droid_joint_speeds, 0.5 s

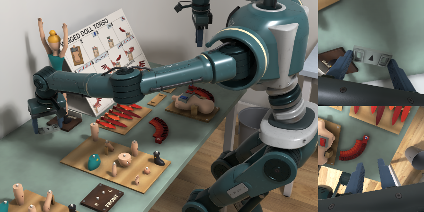R joints 89 54 -76 130 98 -101 44, 334 -188 198, 0 0 -100, 53 -85 0, 27. L joints 83 51 -94 57 -81 66 -29, 601 413 63, 22 -14 -97, 55 83 0, 70. Torso joints 313. Base. Camera -338 1396 909, 41 -76 -50, -88 -47 1

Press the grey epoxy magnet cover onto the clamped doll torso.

[0.00, 0.00, 0.00, 0.00, 0.00, 0.00, 0.00, 0.75, 0.12, 0.47, 0.04, 0.48, -0.02, 0.16, -0.03, 0.40, 0.000, 0.000, 0.000, 0.000]
